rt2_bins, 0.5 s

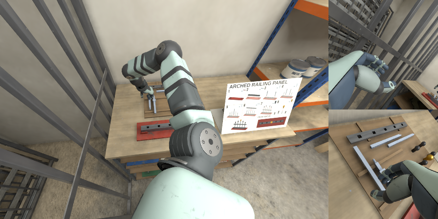R 449 -537 95, 37 9 -93, -60 -74 -31, 26, tips 12 20 105, 18 59 105, 3 59 106, -10 59 102. L 51 266 118, 38 -92 2, -91 -38 -15, 29, tips 12 -19 104, 18 -60 106, 3 -60 105, -11 -60 102. Base. Head -64 52. Camera 84 -69 687, 27 -56 -78, -90 -44 0

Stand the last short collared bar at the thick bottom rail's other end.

0 93 112 122 114 188 100 170 128 128 128 128 128 128 128 128 128 128 128 128 128 128 128 128 128 128 165 128 128 128 128 128 128 128 128 128 128 128 128 128 128 128 128 128
